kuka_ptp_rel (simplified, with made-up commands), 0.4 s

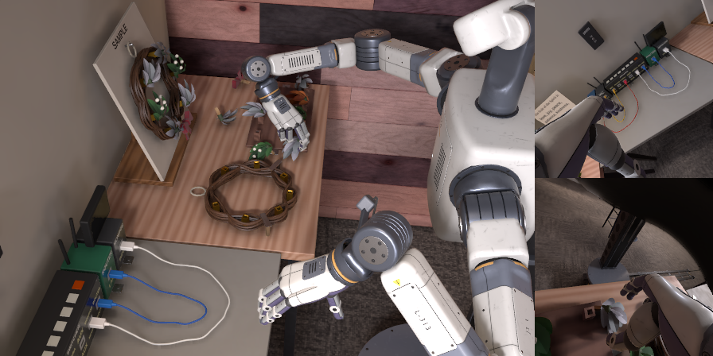R joints 63 55 -68 80 107 -109 -109, 458 -351 50, -9 -10 -99, -75 67 0, 68, tips 15 4 125, 24 87 125, 6 88 125, -10 40 66, -21 39 60. L joints -14 76 52 131 83 -96 30, 381 402 284, 0 0 -100, -100 0 0, 96, tips 15 12 123, 21 -106 124, 4 -106 125, -13 -107 122, -28 -104 102. Torso joints 658. Base. Camera 371 1054 1141, 8 -75 -66, -99 -12 1

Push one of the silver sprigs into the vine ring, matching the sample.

R: PTP_REL {A1 -1.38, A2 -0.49, A3 -0.37, A4 -0.96, A5 -1.10, A6 0.97, A7 -1.09}
R: GRIP(54.2)
R: SET_thumb({thumb_x 0.0, thumb_y 4.3, thumb_z 0.0})
R: SET_index({index_x 0.0, index_y -5.7, index_z 0.0})
R: SET_middle({middle_x 0.2, middle_y -5.7, middle_z 0.0})
